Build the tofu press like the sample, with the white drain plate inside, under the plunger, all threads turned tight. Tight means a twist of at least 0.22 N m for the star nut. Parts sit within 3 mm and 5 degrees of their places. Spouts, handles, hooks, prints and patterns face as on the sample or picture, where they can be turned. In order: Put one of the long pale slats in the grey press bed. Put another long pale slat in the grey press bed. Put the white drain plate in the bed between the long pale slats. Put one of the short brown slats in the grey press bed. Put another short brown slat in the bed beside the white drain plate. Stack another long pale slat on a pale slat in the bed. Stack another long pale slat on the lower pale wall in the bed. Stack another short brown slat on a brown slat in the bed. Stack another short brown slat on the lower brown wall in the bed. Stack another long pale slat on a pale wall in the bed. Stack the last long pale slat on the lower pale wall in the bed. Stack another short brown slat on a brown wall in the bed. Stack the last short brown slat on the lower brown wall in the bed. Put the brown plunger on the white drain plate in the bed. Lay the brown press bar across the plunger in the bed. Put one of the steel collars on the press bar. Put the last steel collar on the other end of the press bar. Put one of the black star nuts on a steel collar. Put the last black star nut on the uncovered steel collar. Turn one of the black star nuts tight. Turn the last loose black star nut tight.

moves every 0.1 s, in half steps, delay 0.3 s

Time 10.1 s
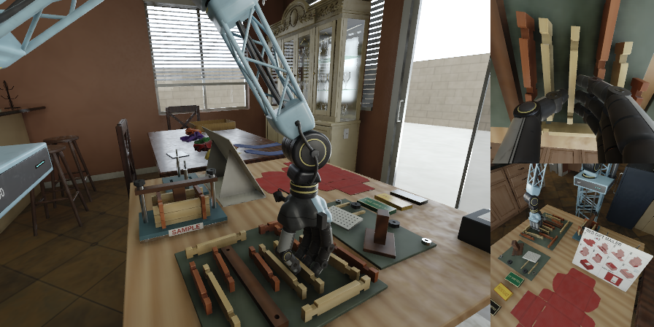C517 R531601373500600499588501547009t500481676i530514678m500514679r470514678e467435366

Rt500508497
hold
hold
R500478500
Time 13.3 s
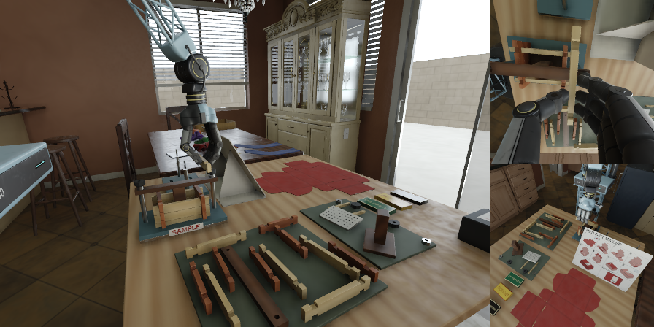C517 R462555451503600501590497543008t500483675i530514678m500514678r470514678e408397395

R467496613
R467498613t500507498i500495498r500496499
R467498613
R465500613502502499500
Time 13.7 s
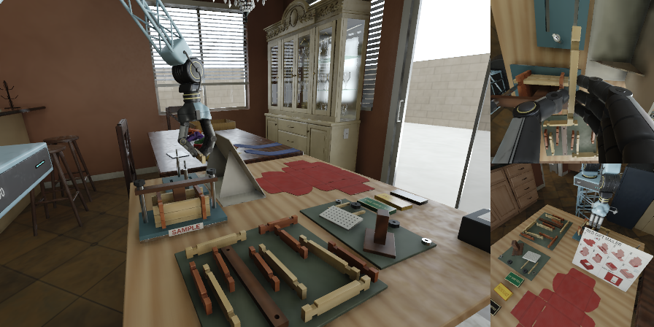C517 R454554477503600501591496542008t500483675i530514678m500514678r470514678e403403410

R462504612
R457514607
R456528600
R461556581502502499500
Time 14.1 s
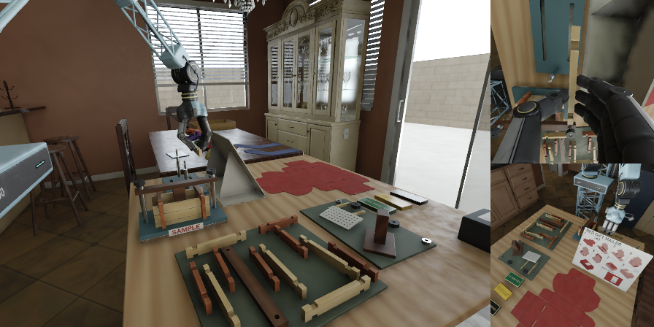C517 R447554498504600501591496541008t500483676i530514678m500514678r470514678e401408419

R470584554
R483606527
R496612507
R500608498
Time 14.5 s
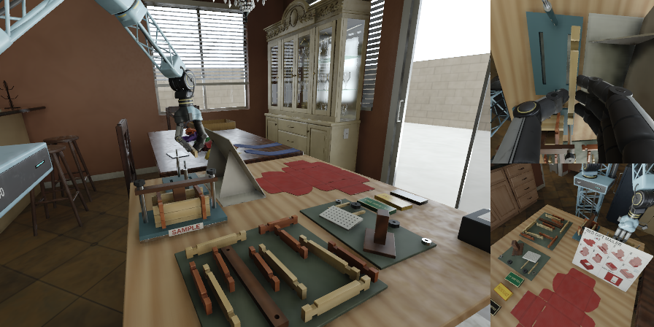C517 R438565517504600501592495540008t500483676i530514678m500514678r470514678e397422435

R501596496
R500574498
R500550498
R500524500
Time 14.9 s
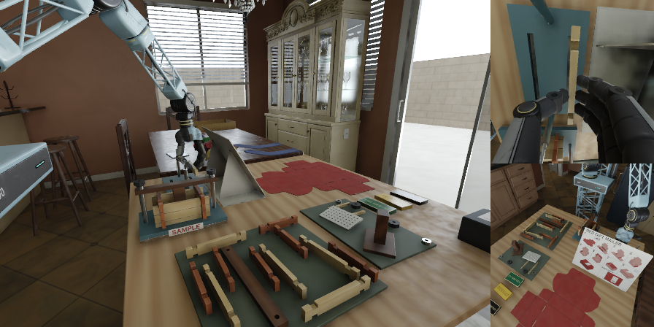C517 R437587519504600501592495540008t500483676i530514678m500514678r470514678e400434444

hold
hold
hold
hold
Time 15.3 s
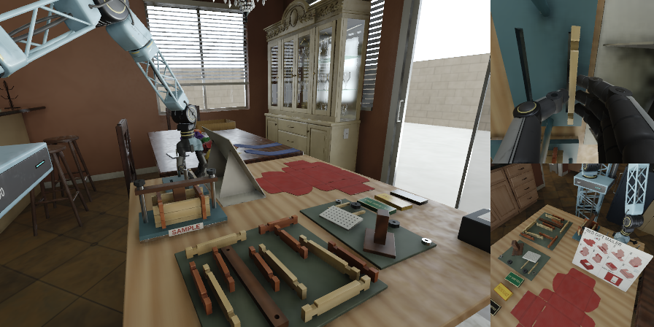C517 R437594518505600502592495540008t500483676i530514678m500514678r470514678e401438446

hold
R499500498501500494500
R497502495505500487500
R491504494507500481500
R489506493505500479500
R489506493505502479500
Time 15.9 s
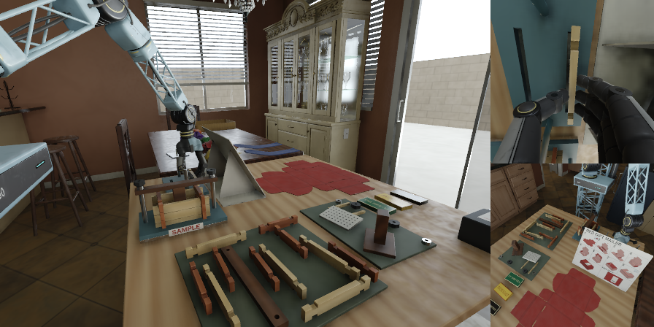C517 R437594518509600504591491540008t500483676i530514678m500514678r470514678e398437447

R491506494508502477500
R493506494507500481500
R495508497
R500508500
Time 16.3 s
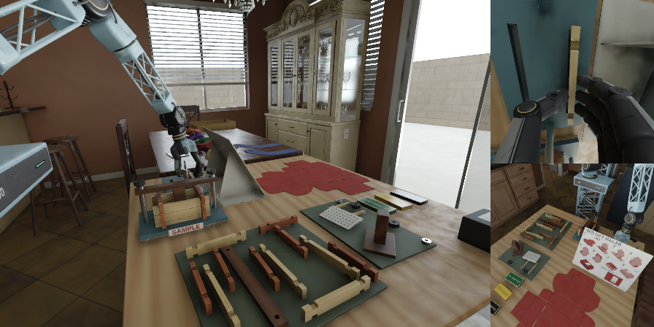C517 R436595517523597508589476538008t500483676i530514678m500514678r470514678e383436450

R501504502
R498502501
R496502499502500500500
R499504498503500503500
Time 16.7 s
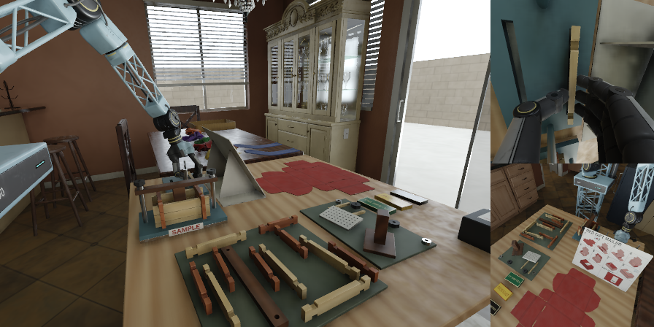C517 R436597517527596509588471538008t500483676i530514678m500514678r470514678e379438452

hold
R500500498499500504500
R498500500
R500502498496500507500
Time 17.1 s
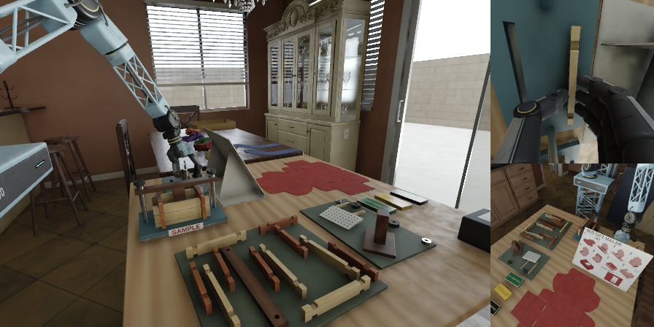C517 R435597517526596511588472538008t500483676i530514678m500514678r470514678e380437451

R504504499494500515500
R510504502491500520500
R512506503490500522500
R507504504490500522500
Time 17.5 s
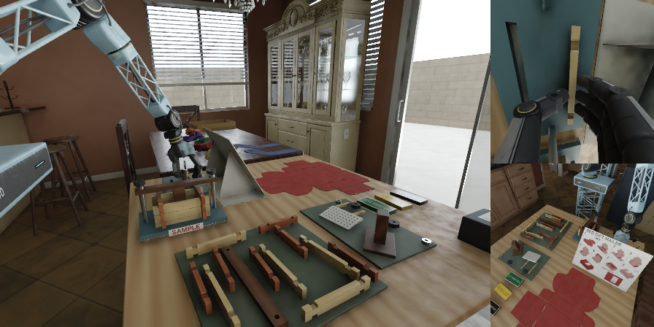C517 R435598517521597508590477538008t500483676i530514678m500514678r470514678e386437451

R510504502492500525500
R508502502493500519500
hold
hold
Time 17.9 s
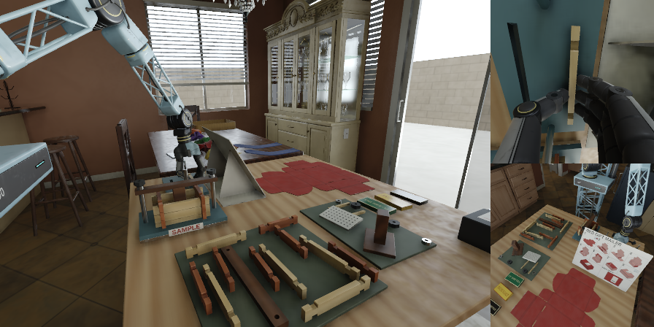C517 R436599518506600501592494539008t500483676i530514678m500514678r470514678e401441448

R500498500501500502500
hold
hold
hold
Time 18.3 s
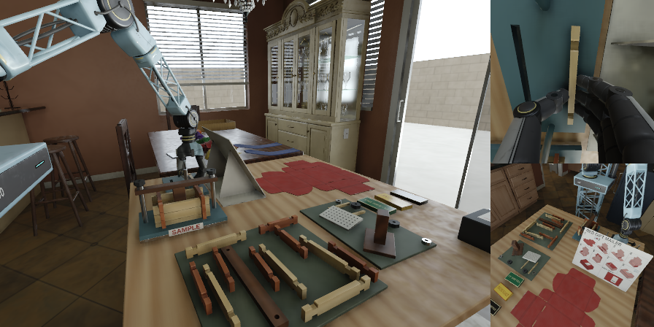C517 R437599518501600500592499539008t500483676i530514678m500514678r470514678e404442448

R498500500t500504498i500498499m500498499r500498499
R500502498t500499500i500499500m500499500r500499500
Ri500501500m500501500r500501500
R500498500t500499500i500501500m500501500r500501500
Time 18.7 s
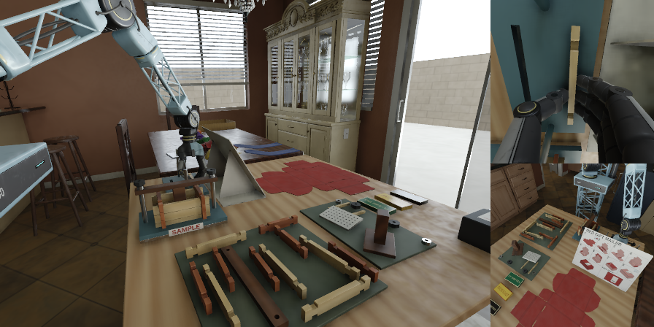C517 R437599518501600500592499539008t500483676i530514678m500514678r470514678e405442447

R500496500t500499500i500502500m500502500r500502500
R500492500500500498500t500499500
R500478500t500495500i500505500m500505500r500505500
R498462500i500505500m500505500r500506500
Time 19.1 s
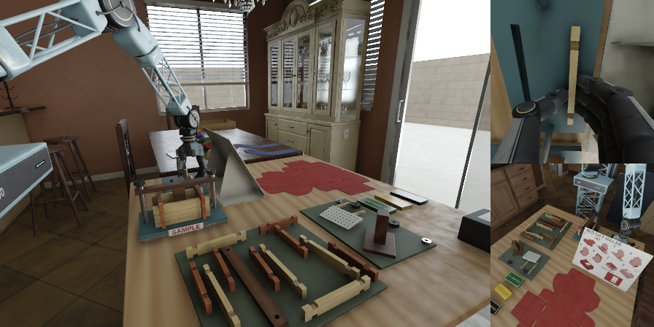C517 R437599518501600500592499539011t500481676i530515678m500515678r470515679e405442447

R500438498t500497500r500505500
R500420498
R500402500
R500396500
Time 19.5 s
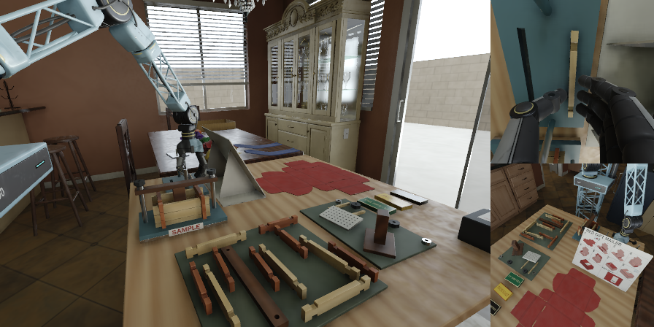C517 R437592518501600500592499539020t500477676i530520678m500520678r470521679e403437445

R500392498
R500392498
R500392498
R500394500
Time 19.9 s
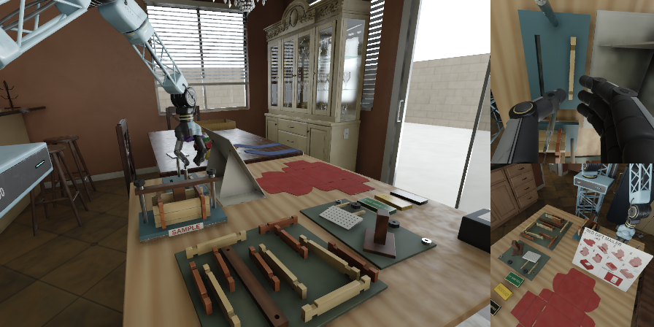C517 R437574518502600501592498539021t500477676i530521678m500521678r470521679e401428439

R500404500
R500416500
R500438500
R500458500
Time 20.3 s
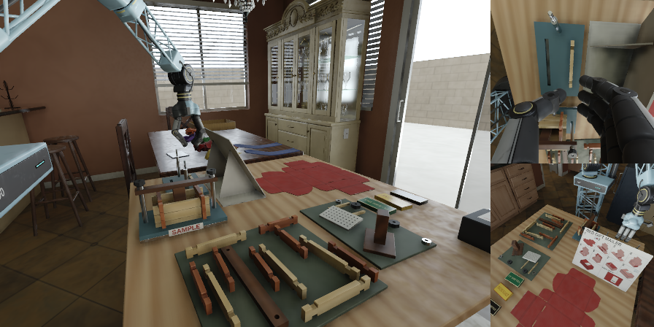C517 R437552518502600501592498539021t500477676i530521678m500521678r470521679e397417431

R500480500
R502492500
hold
hold
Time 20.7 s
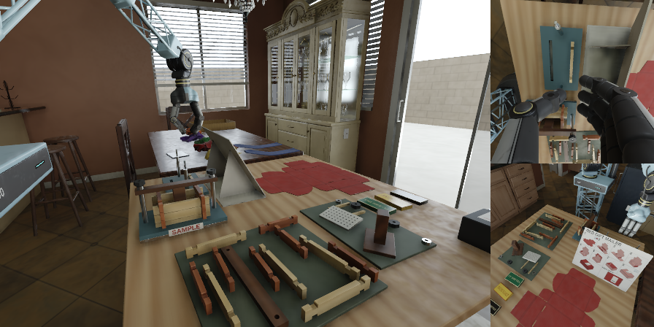C517 R437540518501600501592498539021t500477676i530521678m500521678r470521679e395412425

Rt500499500i500501500m500501500
Rt500485504i500515503m500515503r500514503
Rt500453504i500541504m500541504r500540504
Rt500429495i500566497m500567497r500567497
Rt500418479i500581481m500581481r500577483
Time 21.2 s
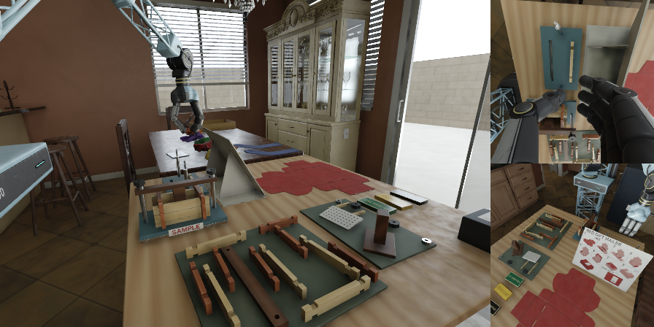C517 R437540518501600500592499539025t500475677i530523679m500523679r470523679e395412426

Rt500441478i500560479m500560479r500556481
Rt500463479i500536482m500535482r500533484
Ri500515490m500514490r500518489
Rt500493494
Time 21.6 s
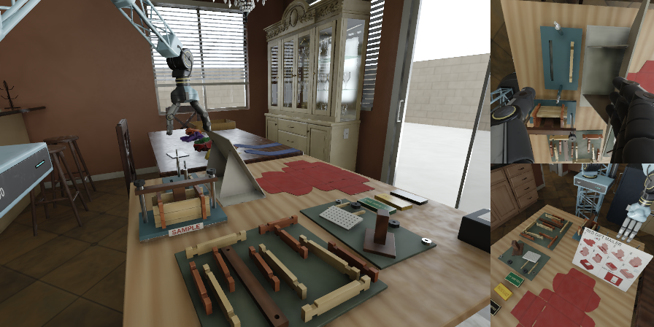C517 R437540518501600500592499539152t500397668i530604670m500604670r470601671e395412426

Rm500503498
Rt500497497
R500496498t500501501i500498501m500498501r500499500
R501482496t500505505i500494503m500493504r500494503
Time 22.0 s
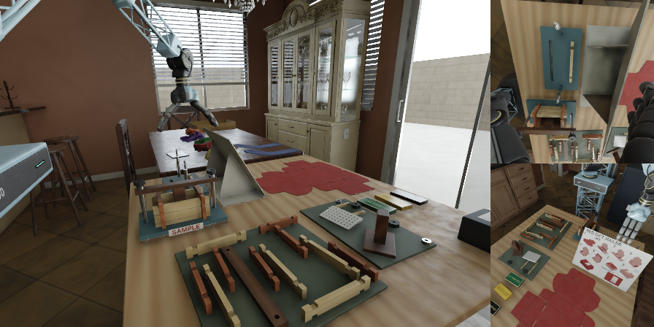C517 R437540518501600500592499539152t500383658i530618660m500617661r470618661e395412426

R503468486t500509508i500490506m500489506r500491505
R509474457t500504504i500494503m500495503r500493504
R515492425t500505505i500495504m500496503
R512512402498498501500t500504503i500496503m500497503r500496503
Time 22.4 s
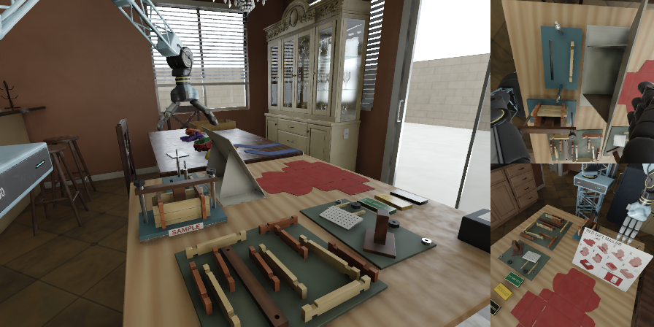C517 R437537517501600500592499539152t500385660i530613663m500612664r470613663e395410424

R506522394t500503502i500498501m500498501r500497502
R497530390t500509505i500495503m500494503r500493504
R493530389500498500500t500501501i500499501m500499501r500498501
R490528390m500500501
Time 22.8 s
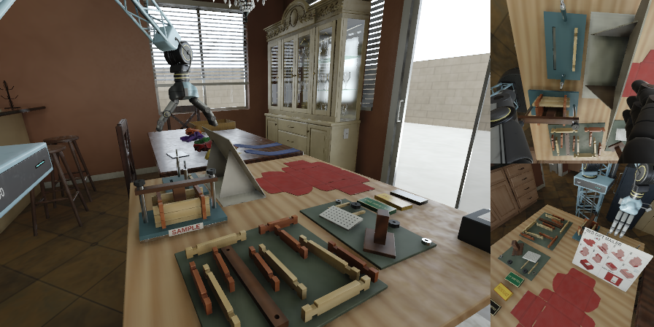C517 R439538499501600500591499540152t500390664i530608667m500608667r470608666e395403414

R492528391t500498499m500501500
R496530392
R503530391498498501500r500501500
R515530392
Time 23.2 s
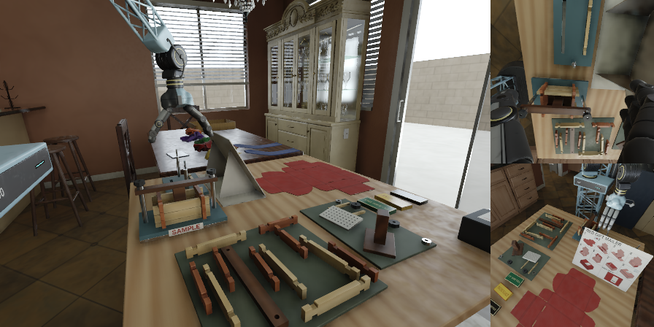C517 R438544477501600501591499541152t500392666i530607668m500607668r470606668e394396403

R524532395
R536532398
R547530403500498500500
R558532409
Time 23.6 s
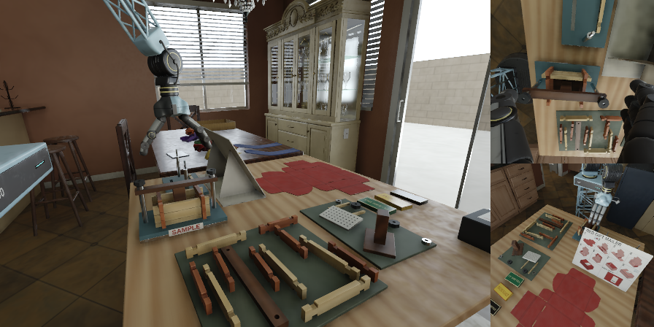C517 R439549457501600500591499542152t500392666i530607668m500606668r470607668e394393396

R565532413498498500500
R568536418498498501500
R569540421
R569546422
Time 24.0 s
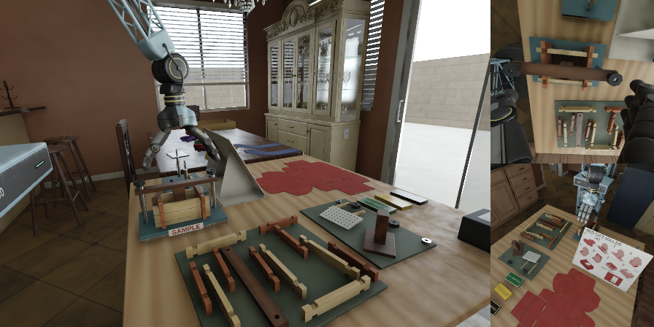C517 R451557436501600500590499543152t500392665i530607668m500606668r470607668e403392389

R567550424
R560556424499498498500
R554564425
R542576432500498500500
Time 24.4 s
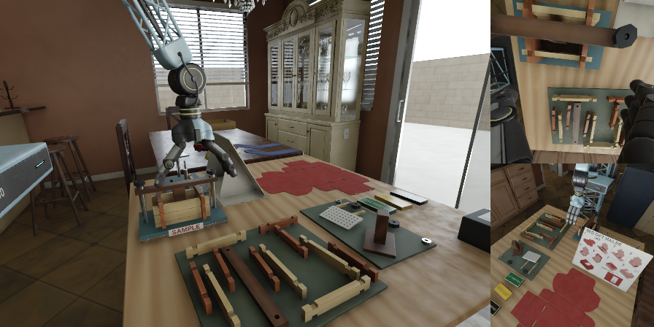C517 R465566420500600500590500544152t500392665i530607668m500606668r470607668e416397386

R534584440500498500500
R521588456
R514580470
R506564485
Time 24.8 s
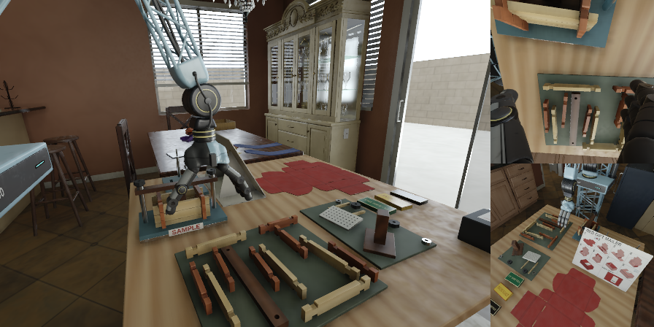C517 R474579407499600500589501545152t500392665i530607668m500606668r470607668e428403384

R502544492
R499522498
hold
R500500500
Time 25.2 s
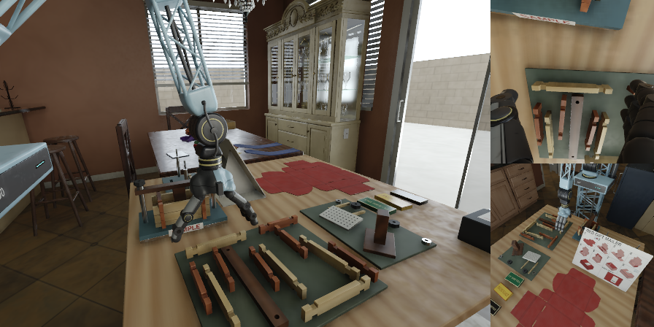C517 R476595401500600500589501546152t500392665i530607668m500606668r470607668e443415386

hold
R500502500
R500516500
R500530498
R502534499
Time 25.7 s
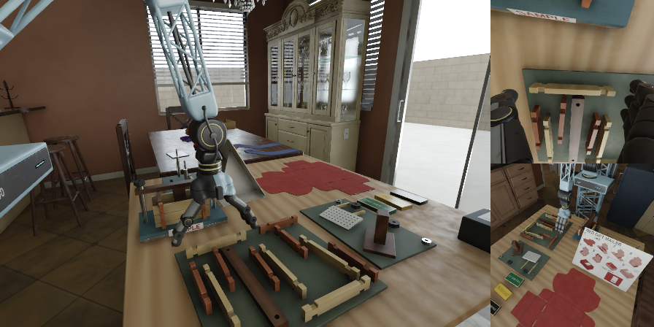C517 R476596401500600500589500546152t500392665i530607668m500606668r470607668e444416386

R502528500
R500514500
hold
hold
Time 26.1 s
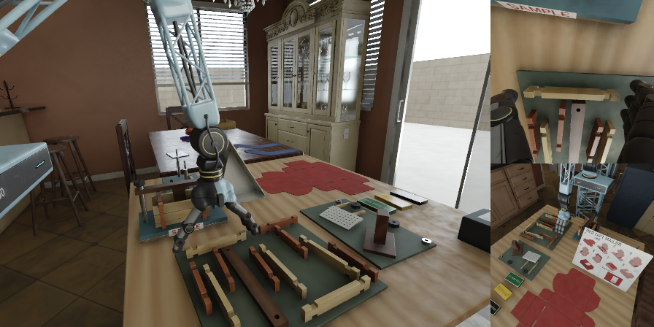C517 R477602401500600500589500546152t500392665i530607668m500606668r470607668e448421388

R500500500t500501501i500498502m500498502r500498502
Rt500505503i500494504m500494504r500494504
Rt500508506i500491506m500491506r500491506
Rt500511507i500489507m500489507r500489507
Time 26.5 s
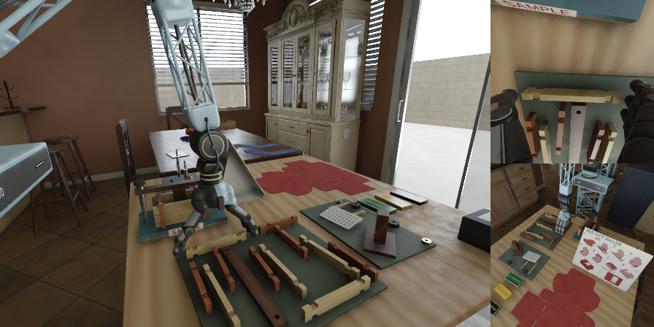C517 R477603401500600500589500546152t500392665i530607668m500606668r470607668e448421388

Rt500510507i500494504m500495503r500494504
Rt500499500i500495503m500500499r500495503
Rt500501501i500500499m500497502r500500499
Rt500504502i500499500m500494503r500499500
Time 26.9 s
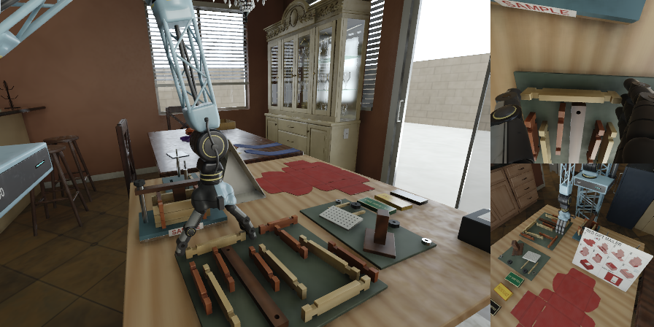C517 R477603401500600500589500546152t500398670i530597675m500600673r470597675e448421388

Rt500506502
Rt500507504i500498502m500493504r500498502
Rt500506503
Rm500492504
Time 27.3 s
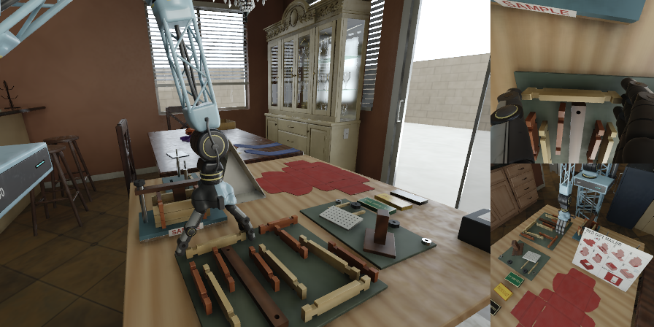C517 R477603401500600499589500546152t500398670i530595675m500600673r470595675e448421388

hold
hold
R497496503
R496492509
R492492515
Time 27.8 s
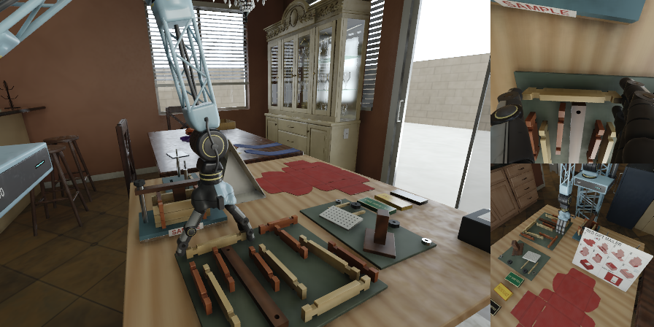C517 R477603401500600500589500546152t500399671i530593677m500601673r470593677e448421388

R491496518
R492504516
R493508513
R496506507
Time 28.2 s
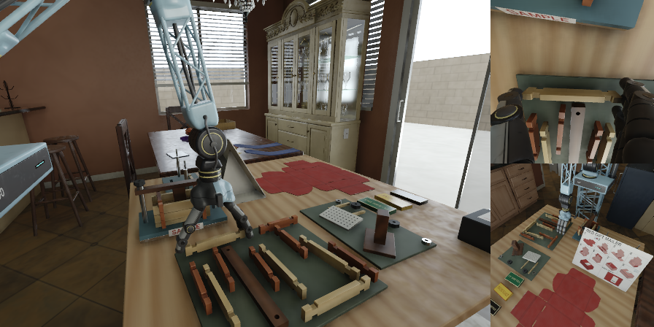C517 R475601404500600500589500546152t500399671i530593677m500601673r470593677e446420390

hold
hold
hold
Rt500502501m500496502
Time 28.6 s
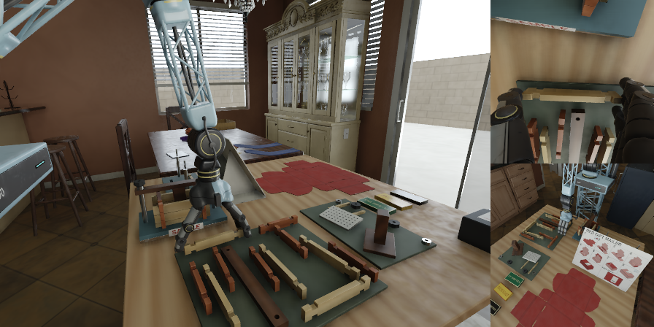C517 R474602406500600500589500546152t500399671i530593677m500601673r470593677e446421392

Rt500501500m500500501
Rt500499500i500501500m500501500r500501500
Rt500499499i500501499m500500499r500501499
Rt500498499i500502499m500500499r500502499
Rm500501499
Rt500495496i500506496m500505496r500506496
Rt500492494i500511492m500506495r500511492
